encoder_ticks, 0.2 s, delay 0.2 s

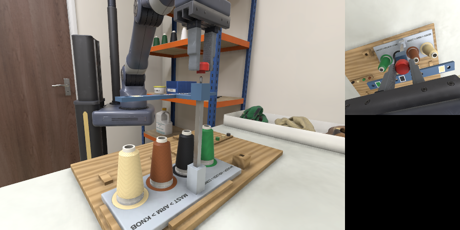R joints 72 57 25 0 98 -16, 252 -598 314, 0 0 -100, -83 -55 0, 31. Torso joints 546. Base. Camera 150 -935 284, 13 97 -21, 99 -13 2
2870,2701,2331,2049,3162,1869,31,546,0,0,2048

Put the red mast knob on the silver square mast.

2869,2703,2343,2049,3148,1870,25,546,0,0,2048
